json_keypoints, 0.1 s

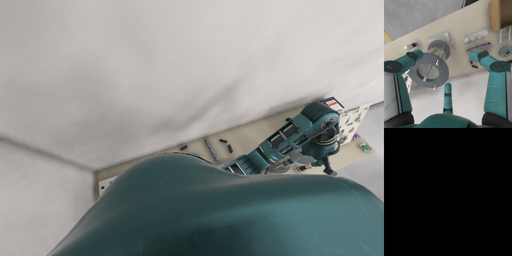R 113 -476 1131, -3 -4 -100, 78 63 -5, 100, tips 0 -64 153, 49 28 153, -48 28 152. Base. Head -20 62. Camera 90 -22 1700, 44 -16 -88, -34 -94 0
{"arm": {"points": [116.7, -471.9, 1251.3, 65.9, -514.0, 1134.4, 159.5, -438.7, 1128.5], "thumb": [0.0, -64.0, 152.9], "index": [48.8, 28.2, 152.5], "middle": [-47.7, 27.5, 152.4]}, "base": [0.0, 0.0, 0.000], "head": [-0.349, 1.081]}

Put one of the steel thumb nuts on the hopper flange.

{"arm": {"points": [115.3, -439.2, 1213.2, 74.4, -476.6, 1095.5, 146.4, -406.1, 1091.2], "thumb": [0.0, -55.0, 152.9], "index": [38.8, 22.2, 152.5], "middle": [-37.7, 21.5, 152.4]}}
